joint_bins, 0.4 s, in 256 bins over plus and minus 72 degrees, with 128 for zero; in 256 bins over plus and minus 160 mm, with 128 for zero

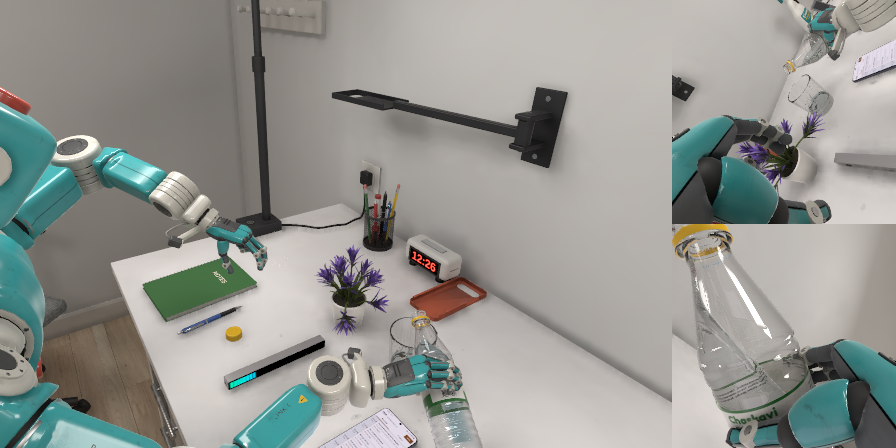R joints 51 31 -33 69 -36 -42 83, 553 -283 855, 72 -30 -63, 53 -35 77, 50, tips 15 0 83, 12 61 84, 2 59 83, -9 58 80, -18 57 72. L joints 123 44 -109 113 75 -37 42, 404 33 932, 18 -18 -97, -74 62 -25, 45, tips 10 -3 82, 15 -58 83, 4 -58 83, -7 -27 43, -14 -25 39. Torso joints 252. Camera 165 -572 1334, 51 73 -45, 83 -56 2

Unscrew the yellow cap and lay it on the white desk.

126 126 132 127 125 131 137 142 128 128 128 128 128 128 128 128 128 128 128 128 128 128 128 128 128 128 128 128 128 128 181 128 128 128 128 128 128 128 128 128 128 128 128 128 128 128 128
